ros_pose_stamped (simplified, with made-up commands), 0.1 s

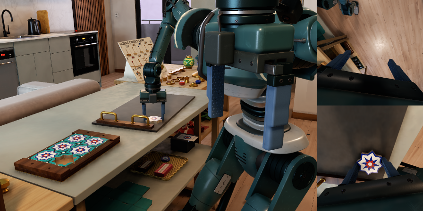R 145 -442 28, 0 -1 -100, -93 36 0, 66. L 358 472 339, 0 0 -100, 0 100 0, 110. Base. Camera 589 792 479, -34 -89 -29, -93 36 -3
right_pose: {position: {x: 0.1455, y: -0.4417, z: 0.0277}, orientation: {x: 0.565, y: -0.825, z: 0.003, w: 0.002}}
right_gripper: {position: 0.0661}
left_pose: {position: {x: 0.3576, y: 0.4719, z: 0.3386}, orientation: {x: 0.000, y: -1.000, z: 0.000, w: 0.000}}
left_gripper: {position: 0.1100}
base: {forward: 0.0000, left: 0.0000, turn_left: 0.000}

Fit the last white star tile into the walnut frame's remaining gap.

right_pose: {position: {x: 0.1459, y: -0.4415, z: 0.0407}, orientation: {x: 0.566, y: -0.825, z: 0.003, w: 0.002}}
right_gripper: {position: 0.0600}
base: {forward: -0.0001, left: -0.0001, turn_left: 0.000}
